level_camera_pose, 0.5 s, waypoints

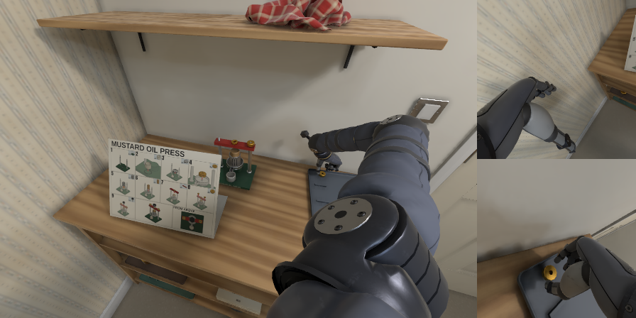R 389 629 644, 0 100 1, 92 0 38, 23, tips 14 20 125, 15 73 126, 6 44 74, -10 40 66, -22 39 60. L -543 241 75, 0 100 0, 73 0 -68, 96, tips 15 12 123, 21 -106 124, 4 -106 125, -13 -107 122, -28 -104 102. Base. Head -47 41. Camera 669, 0 66 75, 100 0 0
R597657411500600501592500538023t500500500i500500500m500500500r500500500l500500500 L364560269500600500573500432096t500500500i500500500m500500500r500500500l500500500 B500500500 E500500

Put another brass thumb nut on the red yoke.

R597661411l501500500 E501500
